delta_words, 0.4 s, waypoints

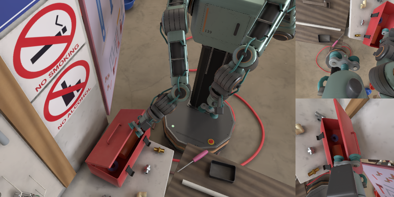R -63 964 525, -70 66 -28, -71 -60 37, 40. L 224 822 528, -16 99 -5, -87 -12 47, 40. Camera 1164, 0 81 58, 100 0 0

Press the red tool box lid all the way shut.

R right 16 down 56 near 8 tipaway 5 tipleft 10 L left 1
